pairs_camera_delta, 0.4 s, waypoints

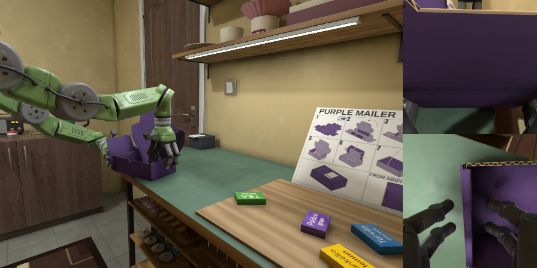R -143 116 854, -1 99 16, -83 -10 54, 41, tips 19 -29 146, 18 29 147, -18 29 146, -18 -29 147. L -309 106 965, 80 31 -52, -57 12 -81, 126, tips 18 90 134, 18 -86 139, -18 -72 145, -18 76 143. Base. Camera 1136, 1 -99 -16

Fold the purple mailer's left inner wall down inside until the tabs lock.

R: position x=-3 y=-37 z=-4 grip=-1 thumb thumb_x=+0 thumb_y=+0 thumb_z=+0 index index_x=+0 index_y=-1 index_z=+0 middle middle_x=+0 middle_y=+0 middle_z=+0 ring ring_x=+0 ring_y=+0 ring_z=+0 | L: position x=+0 y=+1 z=+0 rotation rx=-0.1 ry=+0.0 rz=+0.0 thumb thumb_x=+0 thumb_y=+0 thumb_z=+0 index index_x=+0 index_y=+3 index_z=+2 middle middle_x=+0 middle_y=+35 middle_z=+6 ring ring_x=+0 ring_y=-41 ring_z=+8 | base forward=+0 left=+0 turn_left=+0.0
